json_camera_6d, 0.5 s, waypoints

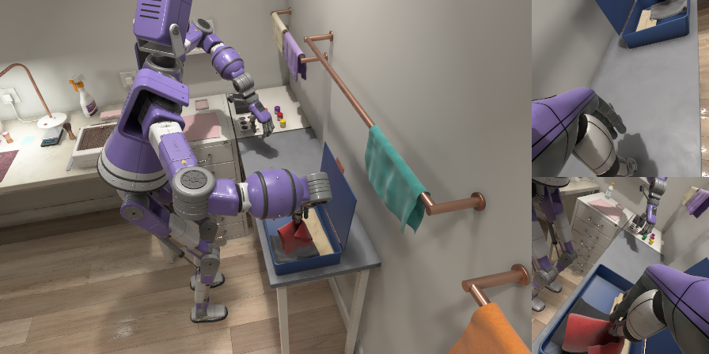R 91 118 1112, 1 78 63, -17 -62 77, 0, tips 15 38 125, 22 51 126, 3 52 126, -12 47 122. L -28 -190 1630, -5 70 71, -79 -46 41, 36, tips 15 -21 125, 21 -72 125, 4 -72 125, -12 -73 122. Base. Camera 1757, -6 -75 -65
{"right": {"position": [0.091, 0.118, 1.112], "rotation": [-0.986, 0.115, -0.122, -0.167, -0.616, 0.770], "gripper": 0.000, "thumb": [0.015, 0.038, 0.125], "index": [0.022, 0.051, 0.126], "middle": [0.003, 0.052, 0.126], "ring": [-0.012, 0.047, 0.122]}, "left": {"position": [-0.028, -0.190, 1.630], "rotation": [-0.614, 0.543, -0.573, -0.788, -0.463, 0.405], "gripper": 0.036, "thumb": [0.015, -0.021, 0.125], "index": [0.021, -0.072, 0.125], "middle": [0.004, -0.072, 0.125], "ring": [-0.012, -0.073, 0.122]}, "base": [0.000, 0.000, 0.000]}

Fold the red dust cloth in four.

{"right": {"position": [0.103, 0.170, 1.060], "rotation": [-0.986, 0.116, -0.122, -0.166, -0.561, 0.811], "gripper": 0.000, "thumb": [0.016, 0.051, 0.121], "index": [0.021, 0.045, 0.124], "middle": [0.004, 0.049, 0.124], "ring": [-0.012, 0.048, 0.122]}, "left": {"position": [-0.028, -0.190, 1.630], "rotation": [-0.614, 0.543, -0.573, -0.788, -0.463, 0.405], "gripper": 0.036, "thumb": [0.015, -0.021, 0.125], "index": [0.021, -0.073, 0.126], "middle": [0.004, -0.072, 0.125], "ring": [-0.012, -0.073, 0.122]}, "base": [0.000, 0.000, 0.000]}
